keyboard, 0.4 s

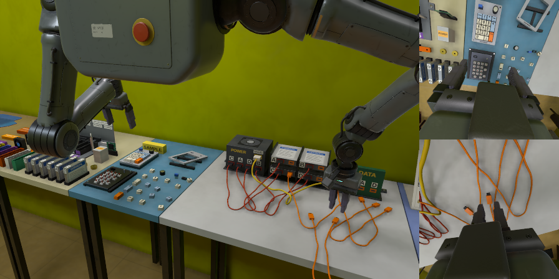R 401 528 803, 8 99 11, 79 0 -61, 23. L -333 369 1109, 11 97 24, 91 0 -40, 94. Base. Camera 593, 0 36 93, 100 -1 0

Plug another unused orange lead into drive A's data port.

R> a1 f24 s1 k1 e1 j1 x5
